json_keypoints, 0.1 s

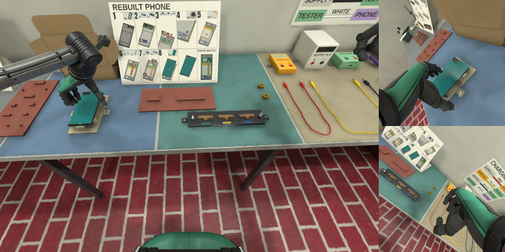R 433 -358 291, -1 0 -100, 98 17 -1, 24, tips 17 20 106, 16 73 108, 6 44 74, -10 40 66, -21 39 59. L 563 343 79, -2 -3 -100, -22 -97 4, 90, tips 15 6 124, 21 -99 126, 4 -99 125, -12 -100 121, -27 -97 106. Base. Head 0 45. Camera 140 0 494, 60 0 -80, 0 -100 0
{"right": {"points": [434.5, -357.9, 410.7, 412.0, -361.3, 290.9, 454.9, -353.8, 290.6], "thumb": [17.0, 19.8, 106.3], "index": [16.4, 73.4, 107.7], "middle": [6.2, 43.5, 74.2], "ring": [-9.8, 40.1, 65.9], "little": [-21.1, 39.0, 59.3]}, "left": {"points": [566.0, 346.5, 198.7, 551.3, 289.1, 80.9, 575.4, 396.0, 76.8], "thumb": [15.5, 5.7, 123.9], "index": [21.1, -98.9, 125.5], "middle": [4.1, -99.0, 125.1], "ring": [-12.4, -99.6, 121.3], "little": [-27.2, -96.7, 106.2]}, "base": [0.0, 0.0, 0.000], "head": [0.000, 0.785]}

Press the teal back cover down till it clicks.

{"right": {"points": [434.9, -358.0, 410.5, 412.3, -361.4, 290.7, 455.2, -353.9, 290.4], "thumb": [17.0, 19.9, 106.3], "index": [16.5, 73.9, 107.7], "middle": [6.2, 43.5, 74.3], "ring": [-9.9, 40.0, 65.6], "little": [-20.8, 39.0, 59.3]}, "left": {"points": [565.6, 338.0, 190.2, 545.8, 278.9, 73.9, 579.2, 383.3, 67.0], "index": [21.1, -98.8, 125.5], "middle": [4.1, -99.1, 125.1], "ring": [-12.4, -99.8, 121.3], "little": [-27.8, -99.4, 104.8]}, "head": [0.001, 0.783]}
